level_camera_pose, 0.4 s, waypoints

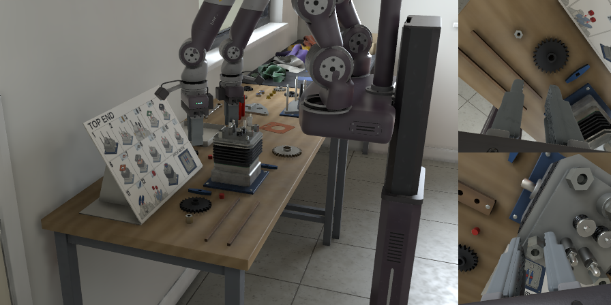R 9 522 1597, 1 100 0, 34 0 -94, 25. L -86 475 1320, 1 100 0, -31 0 95, 27. Base. Camera 694, 0 36 93, 100 0 0
R502631649501600500534500406025 L479619580501600500469500595027 B500500500

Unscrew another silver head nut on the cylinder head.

R502631649500600500445500416025
